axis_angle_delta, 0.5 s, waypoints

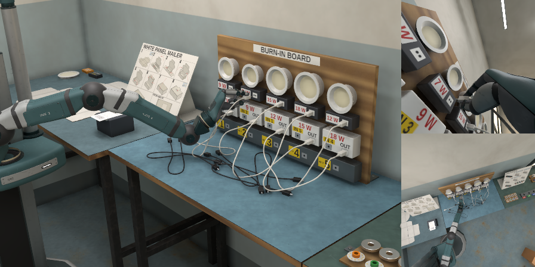R 567 681 206, 58 81 0, 4 -3 100, 0, tips 15 36 125, 16 57 126, 7 45 63. Base. Camera 1740 -667 802, -67 64 -38, 71 71 -5

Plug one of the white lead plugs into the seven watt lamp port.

position: 0.1 1.0 0.0; rotation: 0.58 0.12 0.80 0.4; thumb: 0.2 2.1 -0.8; index: 0.4 -2.1 -0.9; middle: 0.0 0.0 0.0
base: 0.0 0.0 0.0
